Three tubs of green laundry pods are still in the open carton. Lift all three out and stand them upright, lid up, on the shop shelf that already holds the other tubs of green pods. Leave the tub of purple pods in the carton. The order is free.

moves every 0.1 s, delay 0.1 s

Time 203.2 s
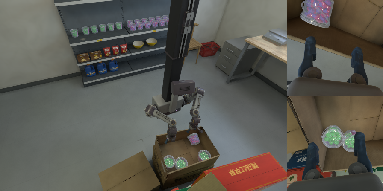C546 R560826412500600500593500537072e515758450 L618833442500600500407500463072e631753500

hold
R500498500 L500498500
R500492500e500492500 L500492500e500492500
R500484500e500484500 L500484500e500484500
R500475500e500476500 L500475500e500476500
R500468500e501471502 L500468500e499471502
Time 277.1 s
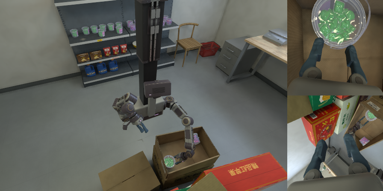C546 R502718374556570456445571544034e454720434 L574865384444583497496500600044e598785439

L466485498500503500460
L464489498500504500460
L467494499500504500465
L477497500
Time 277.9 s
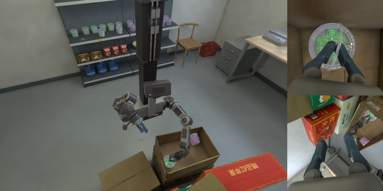C546 R502718374556570456445571544034e454720434 L560860383444583500500500600000e595780437

hold
hold
hold
L501495500
L502489500
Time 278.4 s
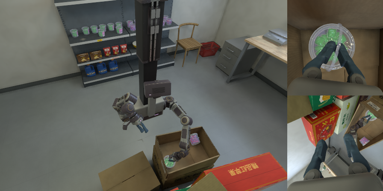C546 R502718374556570456445571544034e454720434 L560859383444583500501500600000e594780437

L504479499
L506470499
L507460498500498501500
L508452498500496501500
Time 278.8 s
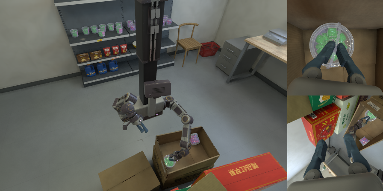C546 R502718374556570456445571544034e454720434 L561852383444583500500500600000e596774438

L507443498500492500500
L507436498501488500500e515465520
L506431498501485500500
L506429498501483501500
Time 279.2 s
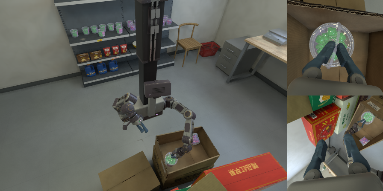C546 R502718374556570456445571544034e454720434 L563837382445583495492500600000e599766442

L505428498500483501500
L505428498500483501500
L506428499500482501500
L508428501500480501500
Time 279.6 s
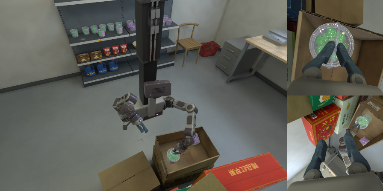C546 R502718374556570456445571544034e455720434 L564815382446583485474500596000e603756449

L511430503500478502500
L514432506499477502500
L515435507499476503500e508480530
L516437509498475503500
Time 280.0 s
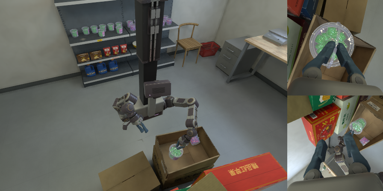C546 R502718374556570456445571544034e454720434 L568792383450582471449500586000e605745460

L517438509498475504500
L518439510497475503500
L518440510497475503500
L518440510497475503500
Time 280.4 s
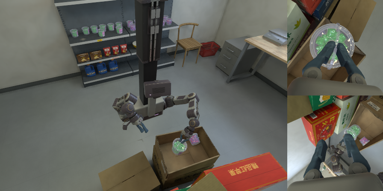C546 R502718374556570456445571544034e454720434 L573775386456579458431500572000e607741467

L518440510497474503500
L518440510496474503500
L518440510496474502500
L518440510496475502500
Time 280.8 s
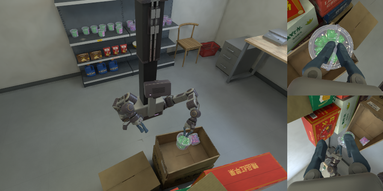C546 R502718374556570456445571544034e454720434 L578757389467576445414500551000e604735475

L519439510496475501500
L518440510496475501500
L516448509496478501500
L512458507496482500500
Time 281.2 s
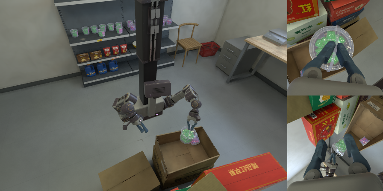C546 R502718374556570456445571544034e454720434 L584739392481574435404500528000e596727479

L508473505497488500500
L505484502
hold
hold
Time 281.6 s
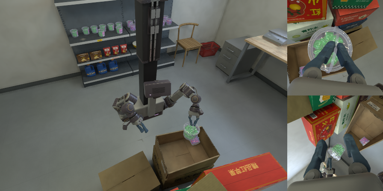C546 R502718374556570456445571544034e454720434 L587731394489572431401500515000e589723480

hold
hold
hold
hold
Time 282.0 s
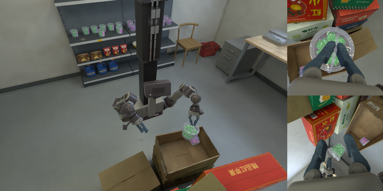C546 R502718374556570456445571544034e454720434 L587731393490572431401500515000e589723480

hold
L501500499
hold
hold
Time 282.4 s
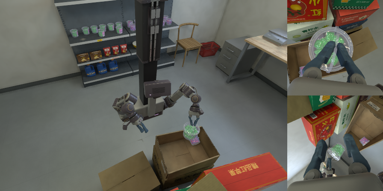C546 R502718374556570456445571544034e454720434 L587731393490572431401500515000e589723480

hold
hold
hold
hold
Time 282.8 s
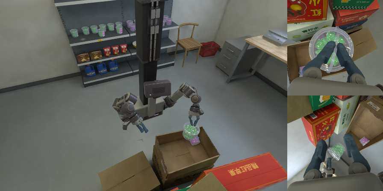C546 R502718374556570456445571544034e454720434 L587731393490572431401500515000e589723480

hold
hold
hold
hold
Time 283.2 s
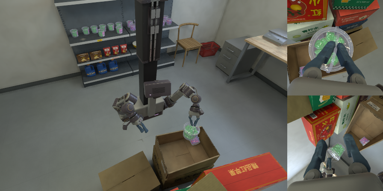C546 R502718374556570456445571544034e454720434 L587731393490572431401500515000e589723480

hold
hold
B500502503
B501505507
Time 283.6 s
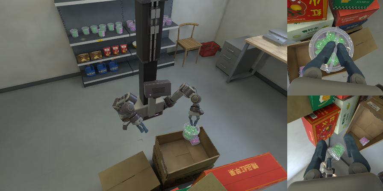C546 R502718374556570456445571544034e455720434 L587731393490572431401500514000e589723480

B502509511
B503512514
B503515518
B504518522
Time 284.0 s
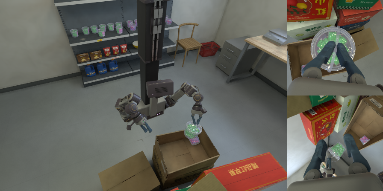C546 R511718375557570458443571542034e461720432 L595731397493572431401500511000e594723484

B504521526
B505523529
B505526533
B505529537
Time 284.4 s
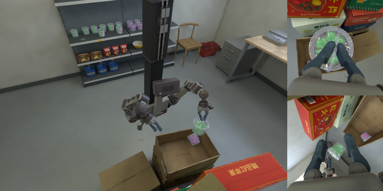C546 R527718377560570462441571538034e471720431 L609731405497572430400500504000e600723490

B506533541
B507536544
B507538547
B507541550
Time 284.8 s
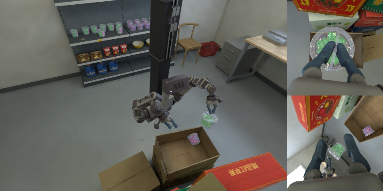C546 R553718383564571470436571531034e490720430 L632731421506572430400500492000e612723504

B507543554
B508546557
B508548560
B509551563
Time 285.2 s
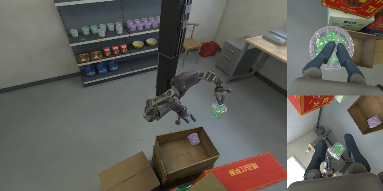C546 R586718396568571480432571520034e516720432 L658731446517572432403500476000e625723524

B509553566
B509555569
B509558571
B509560574
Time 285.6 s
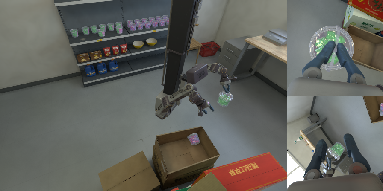C546 R623718418571571494430571507034e547720440 L684731481529572437409500458000e637723550

B509561576
B509563578
B510565580
B510566582
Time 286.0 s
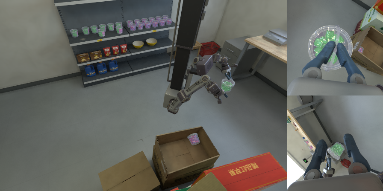C546 R660718452570571509430571491034e580720456 L705731526543572445421500439000e644723584

B510567584
B510569585
B510571587
B510571588
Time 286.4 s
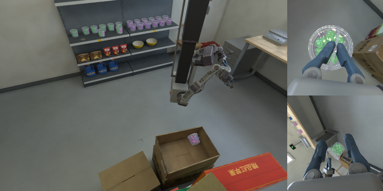C546 R690718497566571526434571475034e612720482 L717731581555572457438500422000e643723621

B510572589
B510573590
B510574591
B510574592
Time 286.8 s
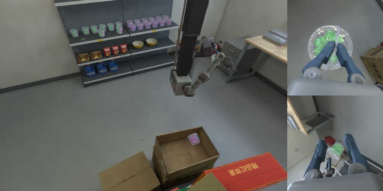C546 R711718560555571544444571457034e642720527 L712731647565572474463500407000e628723669

B510574592
B510575593
B510575593
B511575592
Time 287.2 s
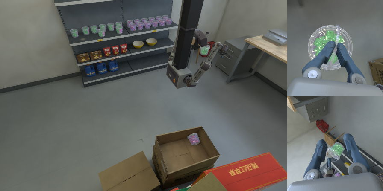C546 R714718612544571556456571445034e653720559 L695731697569572490486500401000e611723695

B511574592
L499500499 B510574592
B510574592
B510574591
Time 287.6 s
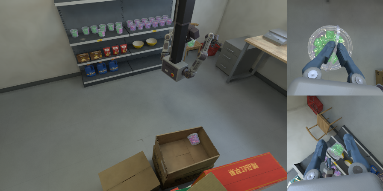C546 R703718671527571565472571435034e658720604 L661731748569572509513500401000e581723724

B510573590
B510571588
B510570587
B510570586
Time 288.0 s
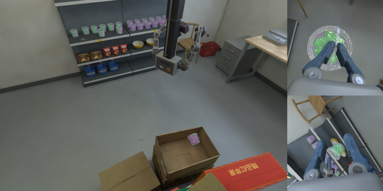C546 R673718729508571570492571430034e647720657 L611731791564572528540500409000e536723746

B510569585
B510567583
B510565582
B510564580
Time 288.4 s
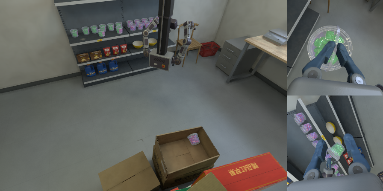C546 R640718765492571570507571430034e634720685 L567731813556572541559500419000e508723753

B509562577
B509561575
B509559573
B509557570
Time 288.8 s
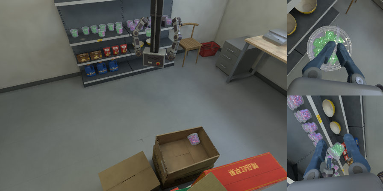C546 R600718794477571567522571433034e611720715 L518731824546572553575500434000e473723753

B509554567
B509552565
B508550562
B508547559
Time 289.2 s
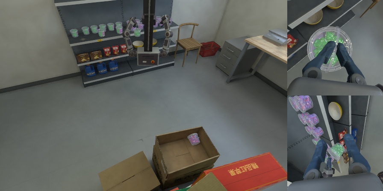C546 R556718814463571561536571439034e579720741 L469731825534572561588500452000e437723744

B508545556
B508542553
B507540550
B506537546
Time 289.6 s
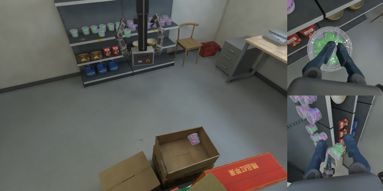C546 R525718821455571555544571445034e562720751 L438731820525572565593500464000e420723737

B506534542
B506531539
B506529536
B505526532
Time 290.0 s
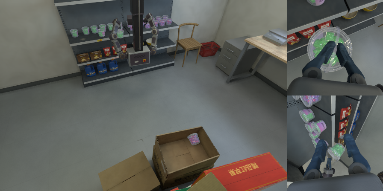C546 R498718823449571549550571451034e542720759 L412731812517572568597500476000e403723727

B504522528
B504519524
B504516521
B503514517
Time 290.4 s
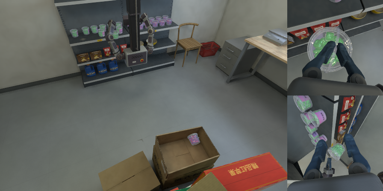C546 R481718823445571545554571455034e528720763 L395731805511572569599500484000e393723720

B502510513
B501507509
B501504505
hold
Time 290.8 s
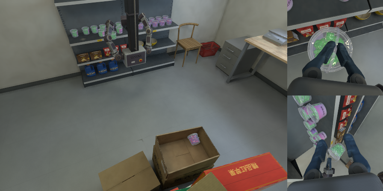C546 R473718823444570543556571457034e522720764 L388731802509572569599500487000e388723716

hold
hold
hold
hold
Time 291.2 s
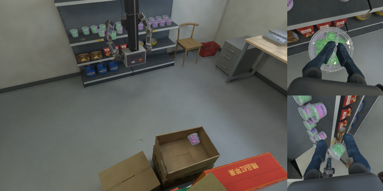C546 R473718823443570543556571457034e521720764 L388731802509572569599500487000e388723715

hold
hold
hold
B505499499
